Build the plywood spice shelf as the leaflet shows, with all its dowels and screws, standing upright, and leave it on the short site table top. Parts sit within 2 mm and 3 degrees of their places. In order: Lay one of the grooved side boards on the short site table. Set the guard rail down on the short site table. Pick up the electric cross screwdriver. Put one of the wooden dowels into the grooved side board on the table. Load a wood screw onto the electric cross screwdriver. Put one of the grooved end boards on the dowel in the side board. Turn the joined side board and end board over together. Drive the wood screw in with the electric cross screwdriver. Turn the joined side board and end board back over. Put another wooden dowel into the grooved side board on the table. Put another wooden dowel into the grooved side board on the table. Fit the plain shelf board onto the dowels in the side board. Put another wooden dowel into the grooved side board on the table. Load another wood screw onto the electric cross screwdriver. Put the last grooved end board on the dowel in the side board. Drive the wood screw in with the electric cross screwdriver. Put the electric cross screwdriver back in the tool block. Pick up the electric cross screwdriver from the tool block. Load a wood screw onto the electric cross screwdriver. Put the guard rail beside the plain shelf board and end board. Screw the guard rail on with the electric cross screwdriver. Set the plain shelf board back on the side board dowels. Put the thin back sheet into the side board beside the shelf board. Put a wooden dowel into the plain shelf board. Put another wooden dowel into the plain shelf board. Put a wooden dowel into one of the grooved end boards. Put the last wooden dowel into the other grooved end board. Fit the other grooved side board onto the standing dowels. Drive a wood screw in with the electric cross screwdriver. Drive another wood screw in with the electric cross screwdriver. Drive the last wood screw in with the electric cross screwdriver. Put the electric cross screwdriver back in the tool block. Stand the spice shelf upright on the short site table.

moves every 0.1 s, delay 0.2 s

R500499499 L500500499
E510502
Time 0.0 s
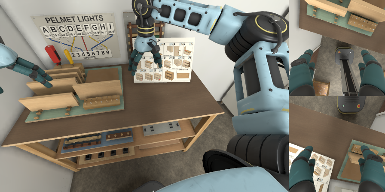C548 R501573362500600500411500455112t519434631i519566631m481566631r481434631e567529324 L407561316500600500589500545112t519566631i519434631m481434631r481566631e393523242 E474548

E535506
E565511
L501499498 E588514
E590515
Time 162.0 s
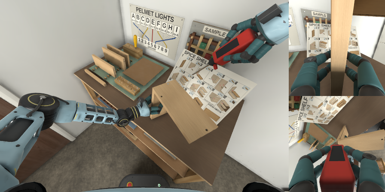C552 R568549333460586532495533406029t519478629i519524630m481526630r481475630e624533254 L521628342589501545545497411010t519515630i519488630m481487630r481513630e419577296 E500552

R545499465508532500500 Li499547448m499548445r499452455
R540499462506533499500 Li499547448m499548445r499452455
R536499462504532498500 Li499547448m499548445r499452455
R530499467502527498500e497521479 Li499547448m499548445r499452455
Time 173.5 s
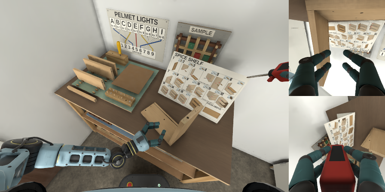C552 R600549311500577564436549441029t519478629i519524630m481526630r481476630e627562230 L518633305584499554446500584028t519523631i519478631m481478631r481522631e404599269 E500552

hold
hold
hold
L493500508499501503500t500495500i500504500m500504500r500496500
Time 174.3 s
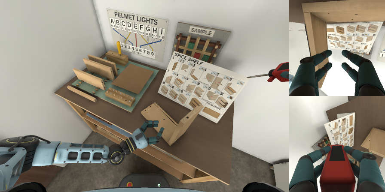C552 R600549311500576564436549441029t519478629i519524630m481526630r481476630e626563231 L516634309585505553447499585022t519519631i519481631m481481631r481519631e402597270 E500552

L465500552490506521500t500499500i500502500m500502500r500498500e486455526
L466500552490506521500t500492497i500512495m500513495r500487495e493448533
Rt499536478m500446457 L466500552490506521500t500503502i500496502m500497502r500503502e502442538
L466500553490505521500i500496502m500496502r500504502
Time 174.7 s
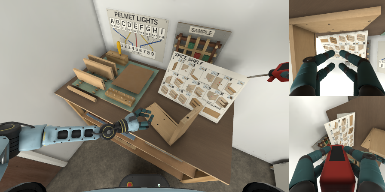C552 R600549311500576565436549441029t519478629i519524630m481526630r481476630e627563230 L505635326584530546453497588011t519514630i519487629m481487629r481513629e396585275 E500552

L465500554490505521500i500494503
L464501555490505522500
L465501554490505522500
L465501554490505523500
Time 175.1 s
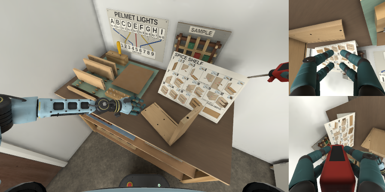C552 R600549311500576565436549441029t519478629i519524630m481526630r481476630e626563230 L495636342578551537459497591014t519516631i519485630m481486631r481514631e397567287 E500552

L466502553491505522500
L469505549492504521500
L474510542493504518500
L483515526495502512500
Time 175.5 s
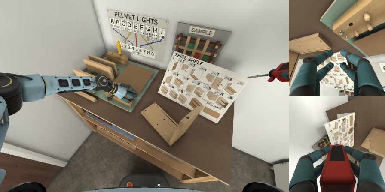C552 R600549311500576565436549441029t519478629i519524630m481526630r481476630e626563230 L483637360564573524465499594016t519516631i519484631m481484631r481516631e406557295 E500552

L492517512
L497514502
hold
hold
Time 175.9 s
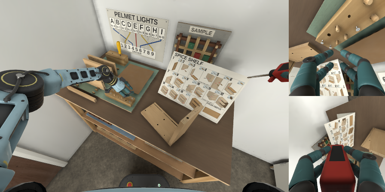C552 R600549311500576564436549441029t519478629i519524630m481526630r481476630e626563230 L475641371553583517469501595016t519516631i519484631m481484631r481516631e417559300 E500552

hold
hold
hold
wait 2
L499500498
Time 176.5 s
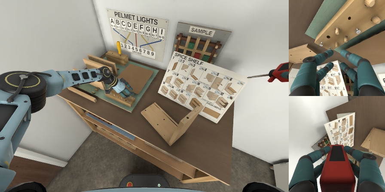C552 R600549311500576564436549441029t519478629i519524630m481526630r481476630e626563230 L476643371552584517469500595016t519516631i519484631m481484631r481516631e418560300 E500552

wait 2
L499505499
L499510499
L499514499
L499513499
L499509498
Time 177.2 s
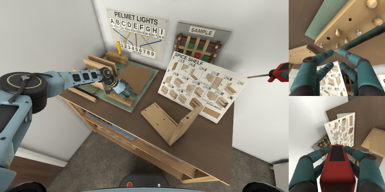C552 R600549311500576564436549441029t519478629i519524630m481526630r481476630e626563230 L476644371552584517469500595016t519516631i519484631m481484631r481516631e419562300 E500552

hold
L499501498500500501500
hold
hold
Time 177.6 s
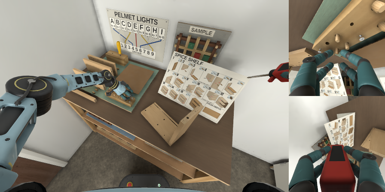C552 R600549311500576564436549441029t519478629i519524630m481526630r481476630e626563230 L476649371552584517469500595016t519516631i519484631m481484631r481516631e420564300 E500552

hold
hold
hold
Lt500494500i500505500m500505500r500495500
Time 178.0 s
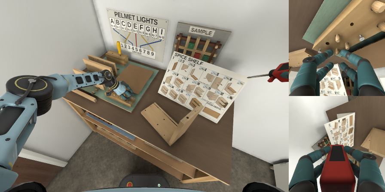C552 R600549311500576564436549441029t519478629i519524630m481526630r481476630e626563230 L475649371551584517469500595016t518516631i519484631m481484631r481516631e420564301 E500552

L499500499
Lm500505500r500495500
L499501499t500494500i500505500m500505500r500495500
Lt500494500i500505500m500505500r500495500
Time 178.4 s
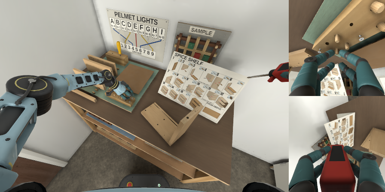C552 R600549311500576564436549441029t519478629i519524630m481526630r481476630e626563230 L475649371551584517469500595010t518513632i519487631m481487631r481513631e420564301 E500552

Lt500499500i500501500m500505500r500495500
Lt501497499i500502499m500501500r500499500
Lt501494497i500507497m500505497r500495497
Lt501491496i500511495m500509495r500491495
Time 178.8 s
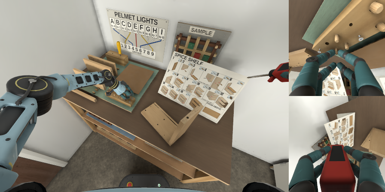C552 R600549311500576565436549441029t519478629i519524630m481526630r481476630e626563230 L475649371551584517469500595005t518510632i519489632m481492631r481508631e421564301 E500552

hold
hold
hold
hold
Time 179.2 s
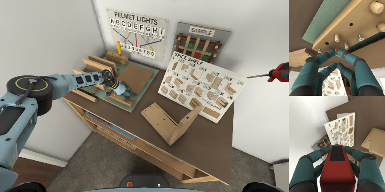C552 R600549311500576564436549441029t519478629i519524630m481526630r481476630e626563230 L475649371551584517469500595003t519508631i519489631m481494630r481506630e421564301 E500552

hold
hold
hold
hold
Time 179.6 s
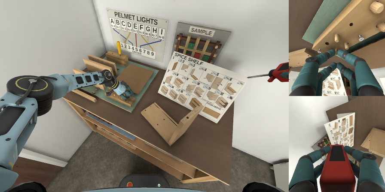C552 R600549311500576564436549441029t519478629i519524630m481526630r481476630e626563230 L475649371551584517469500595003t519508631i519489631m481494630r481506630e421564301 E500552

hold
L499497499
L499494499
L499488499t500494497i501510496m500506497r500494497
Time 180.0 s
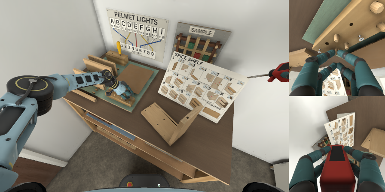C552 R600549311500576564436549441029t519478629i519524630m481526630r481476630e626563230 L475649371551584517469500595003t519508631i519489631m481494630r481506630e421564301 E500552

L500482499t500496499i501507498m500503499r500497499
L502471498i501506498m500502499r500498499
L507463497500500499500i501507498
L518456495499499499500i501507498
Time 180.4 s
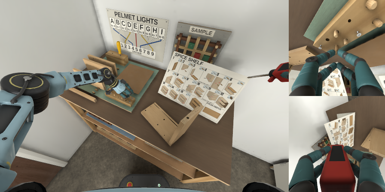C552 R600549311500576564436549441029t519478629i519524630m481526630r481476630e626563230 L475646371551584517469500595003t519508631i519489631m481494630r481506630e419562300 E500552

L530454493497497499500i501508497m500504498r500496498
L539453491497497499500t500495498i501509496
L542454490497496499500t499494498i501510496m500505498r500494498
L542453488497496499500t499494497i501511495m500506497r500494497
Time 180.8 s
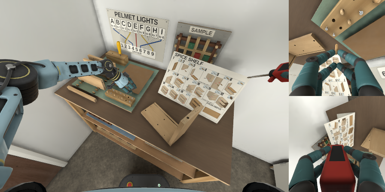C552 R600549311500576564436549441029t519478629i519524630m481526630r481476630e627563230 L483630370551584517466502594004t519509632i519489632m481494630r481506630e418552301 E500552

L540453485497496499500t500493497i501511495m500507497r500493497
L539453483498496500500i501512495m500508497r500493497
L538453480498496500500i501510495m500507497
L537454478499495500500t500494498i501509496m500506498r500495498
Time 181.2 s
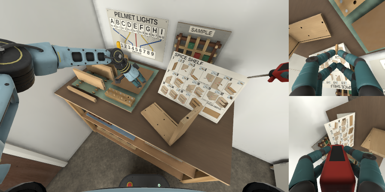C552 R600549311500576564436549441029t519478629i519524630m481526630r481476630e626563230 L497614366551584517462505592003t518509631i519490631m481494630r481506630e423540302 E500552

L536454476499495500500t500493497i501510495m500506497r500494497
L536455473500495501500i501512495m500507497r500493497
L535455471500494501500i502512495
L534457467501493501500i502510496e526458480
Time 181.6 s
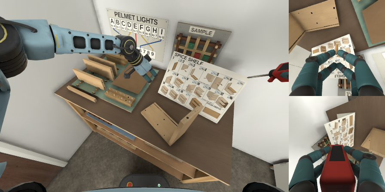C552 R600549311500576564436549441029t519478629i519524630m481526630r481476630e626563230 L511598359550585519456506590003t519509631i519489631m481494630r481506630e429527300 E500552

L533458464502493501500i502511495e527458476
L532461461503493500500i502511495e528458471
L530464459503492500500i502511495e527461468
L524471463503493500500i502511495
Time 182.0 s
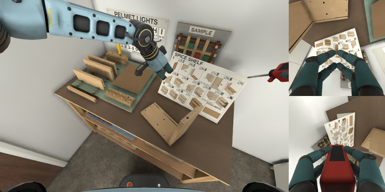C552 R600549311500576564436549441029t519478629i519524630m481526630r481476630e626563230 L523583348546585525449503586003t519508631i519489631m481494630r481506630e438512293 E500552

L518478470503495500500i502511495
L510487482502497500500i502511496
Lt500495498i502508497m500504498r500496498
Lt500496499i502506498m500502499r500498499
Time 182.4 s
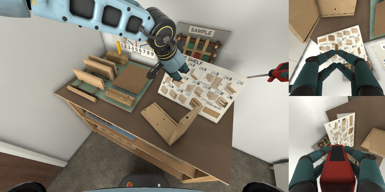C552 R600549311500576564436549441029t519478629i519524630m481526630r481476630e626562231 L531574337544584532442500581003t519508631i519489631m481494630r481506630e446500283 E500552

Li502507498
Li502507498m500503499r500497499
Li502507497 B500499501
Li502508497 B496493510
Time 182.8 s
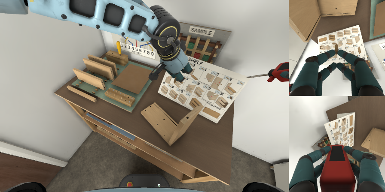C552 R600549311500577564436549441029t519478629i519524630m481526630r481476630e626562230 L532573336544584532441500581004t519509632i519489631m481493630r481507630e447498281 E500552

Li502508497 B490483525
Li502507497 B487476535
L503498496500500500500i502507497 B488478531
Li502507497 B494488516
